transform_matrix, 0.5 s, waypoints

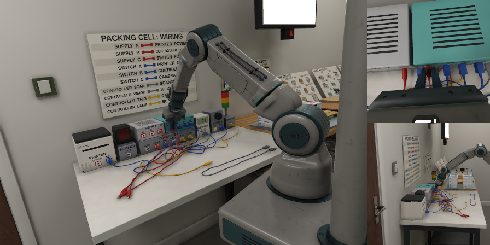R 739 -115 109, 48 -10 -87, -20 -98 0, 13. Base. Camera -140 569 415, 73 -64 -25, -68 -73 -10
matrix: 0.855 -0.201 0.478 0.739 -0.176 -0.980 -0.097 -0.115 0.488 -0.001 -0.873 0.109; gripper: 0.013
base: 0.000 0.000 0.000

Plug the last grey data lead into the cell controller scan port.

matrix: 0.855 -0.201 0.478 0.736 -0.176 -0.980 -0.097 -0.115 0.487 -0.001 -0.873 0.112; gripper: 0.022
